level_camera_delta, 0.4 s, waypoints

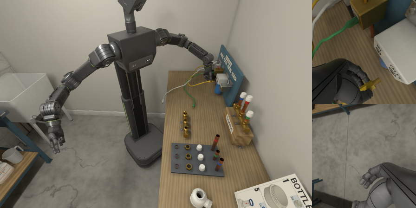R -511 606 380, 52 32 -79, -48 88 4, 33, tips 13 16 104, 20 62 105, 6 62 105, -8 34 56, -18 33 50. L 448 720 1095, 18 75 -64, -4 -64 -76, 12, tips 13 -29 103, 20 -53 105, 4 -54 105, -9 -36 47, -18 -35 43. Base. Camera 1723, -3 66 75, 100 5 0

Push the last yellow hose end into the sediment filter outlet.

R501500500500500500501t500499500i500501500m500500500r499500500l500500500 L523500497500500500488t505472485i498514495m500514493r500501500l500500500 B500500500
